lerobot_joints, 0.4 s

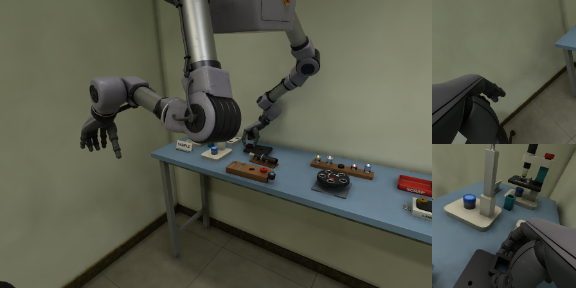R joints -26 36 74 94 -34 -47, 218 -428 30, -9 37 -92, 100 6 -7, 28, tips 14 24 124, 22 67 126, 5 68 125, -12 41 57, -27 39 53. L joints -28 17 130 13 -64 4, 330 301 256, 0 -1 -100, -99 14 -1, 96, tips 15 12 123, 26 -105 124, 5 -106 125, -16 -106 122, -40 -102 103. Torso joints 681. Base. Camera -378 717 561, 54 -76 -37, -82 -57 -4
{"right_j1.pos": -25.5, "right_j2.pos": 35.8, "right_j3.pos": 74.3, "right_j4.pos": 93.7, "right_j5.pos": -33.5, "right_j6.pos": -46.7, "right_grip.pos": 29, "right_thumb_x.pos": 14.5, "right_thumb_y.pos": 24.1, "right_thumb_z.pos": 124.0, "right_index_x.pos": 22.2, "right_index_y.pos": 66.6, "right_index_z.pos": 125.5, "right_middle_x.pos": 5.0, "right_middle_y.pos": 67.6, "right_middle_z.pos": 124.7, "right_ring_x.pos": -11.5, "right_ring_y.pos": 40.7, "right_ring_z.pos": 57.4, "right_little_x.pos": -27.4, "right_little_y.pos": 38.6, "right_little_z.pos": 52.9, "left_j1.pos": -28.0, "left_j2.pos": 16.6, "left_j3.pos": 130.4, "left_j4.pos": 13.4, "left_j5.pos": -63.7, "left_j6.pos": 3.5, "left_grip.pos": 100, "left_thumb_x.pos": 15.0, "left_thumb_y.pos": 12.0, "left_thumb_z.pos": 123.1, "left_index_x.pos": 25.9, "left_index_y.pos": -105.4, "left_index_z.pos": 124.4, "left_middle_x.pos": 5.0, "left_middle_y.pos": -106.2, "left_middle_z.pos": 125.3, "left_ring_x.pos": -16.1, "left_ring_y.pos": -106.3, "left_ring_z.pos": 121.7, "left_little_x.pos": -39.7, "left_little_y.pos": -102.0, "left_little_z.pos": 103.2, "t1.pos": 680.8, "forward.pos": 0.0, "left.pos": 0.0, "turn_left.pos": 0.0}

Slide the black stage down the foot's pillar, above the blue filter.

{"right_j1.pos": -33.5, "right_j2.pos": 35.9, "right_j3.pos": 93.4, "right_j4.pos": 57.2, "right_j5.pos": -23.3, "right_j6.pos": 5.0, "right_grip.pos": 14, "right_thumb_x.pos": 18.3, "right_thumb_y.pos": 52.9, "right_thumb_z.pos": 114.1, "right_index_x.pos": 21.2, "right_index_y.pos": 50.5, "right_index_z.pos": 120.5, "right_middle_x.pos": 5.0, "right_middle_y.pos": 53.6, "right_middle_z.pos": 119.2, "right_ring_x.pos": -11.6, "right_ring_y.pos": 42.5, "right_ring_z.pos": 55.8, "right_little_x.pos": -27.5, "right_little_y.pos": 40.1, "right_little_z.pos": 50.7, "left_j1.pos": -28.0, "left_j2.pos": 16.5, "left_j3.pos": 130.4, "left_j4.pos": 13.4, "left_j5.pos": -63.7, "left_j6.pos": 3.5, "left_grip.pos": 100, "left_thumb_x.pos": 15.0, "left_thumb_y.pos": 11.9, "left_thumb_z.pos": 123.1, "left_index_x.pos": 25.9, "left_index_y.pos": -105.4, "left_index_z.pos": 124.4, "left_middle_x.pos": 5.0, "left_middle_y.pos": -106.2, "left_middle_z.pos": 125.3, "left_ring_x.pos": -16.1, "left_ring_y.pos": -106.3, "left_ring_z.pos": 121.7, "left_little_x.pos": -39.7, "left_little_y.pos": -102.0, "left_little_z.pos": 103.2, "t1.pos": 681.1, "forward.pos": 0.0, "left.pos": 0.0, "turn_left.pos": 0.0}
